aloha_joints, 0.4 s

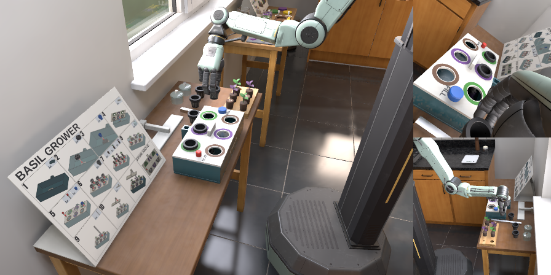R joints 25 20 75 37 -98 -91, 574 -97 133, 0 -1 -100, 34 94 -1, 42, tips 19 24 149, 31 85 150, 8 85 150, -13 50 69. Torso joints 822. Base. Camera 539 1018 730, 5 -80 -60, -100 -5 -1
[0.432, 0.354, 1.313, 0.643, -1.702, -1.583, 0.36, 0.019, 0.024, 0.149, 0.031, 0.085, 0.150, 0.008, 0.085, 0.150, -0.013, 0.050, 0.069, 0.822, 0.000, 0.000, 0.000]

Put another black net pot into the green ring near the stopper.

[0.255, 0.320, 1.408, 0.645, -1.677, -1.451, 0.24, 0.020, 0.034, 0.147, 0.030, 0.080, 0.149, 0.008, 0.080, 0.148, -0.013, 0.051, 0.067, 0.822, 0.000, 0.000, 0.000]
